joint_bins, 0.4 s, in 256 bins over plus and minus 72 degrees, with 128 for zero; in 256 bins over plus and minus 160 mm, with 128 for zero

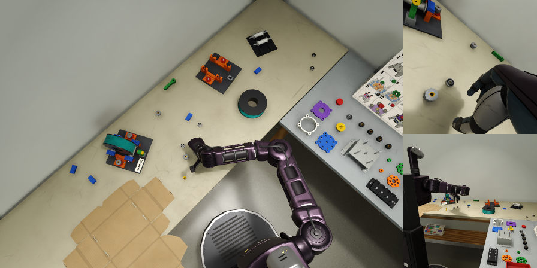R joints 72 23 -88 91 38 -71 72, 569 -3 84, 0 0 -100, 100 8 0, 25, tips 12 13 105, 13 65 106, 5 37 62, -9 34 55, -18 33 50. Torso joints 692. Base. Camera 290 108 1305, 26 -14 -96, -49 -87 -1

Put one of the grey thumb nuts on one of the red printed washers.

128 116 128 116 127 127 128 80 128 128 128 128 128 128 128 128 128 128 128 128 128 128 128 128 128 128 128
